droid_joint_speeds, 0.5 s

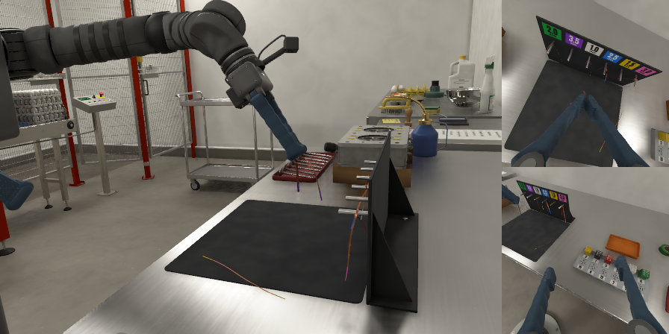R joints 41 91 -41 140 71 -59 -128, 494 -332 193, 74 18 -65, 37 -92 17, 124. L joints 96 22 -99 79 -127 70 45, 733 54 156, 54 -16 -83, -5 -99 16, 0. Camera 805 -610 299, -22 95 -25, 98 21 -5

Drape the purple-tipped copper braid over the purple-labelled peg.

[0.00, 0.00, 0.00, 0.00, 0.00, 0.00, 0.00, 0.00, -0.13, 0.20, 0.12, -0.16, 0.30, -0.52, -0.89, 1.00]
